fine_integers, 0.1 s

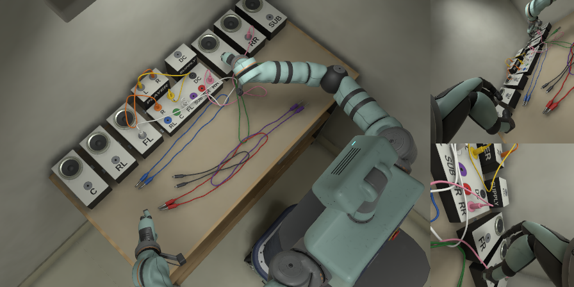R 691 -220 131, 8 -54 -84, 99 13 1, 48, tips 13 -2 104, 13 80 104, 5 36 63. L 475 387 231, 23 -13 -97, -84 48 -26, 12, tips 14 -22 90, 14 -57 91, 5 -37 62. Base. Camera 216 390 1421, 23 -25 -94, -73 -68 0
69117,-22041,13122,17580,19909,-5139,4789,1292,-208,10401,1294,8034,10438,535,3648,6261,47459,38651,23056,-15028,25799,-3405,1221,1406,-2217,9038,1420,-5736,9141,530,-3660,6239,0,0,0

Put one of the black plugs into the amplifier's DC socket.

67274,-17676,13371,19191,20257,-4181,4812,1295,-219,10399,1300,8040,10435,537,3649,6272,47461,38658,23025,-15029,25803,-3401,1259,1410,-2223,9038,1444,-5724,9097,530,-3665,6254,-9,-7,0
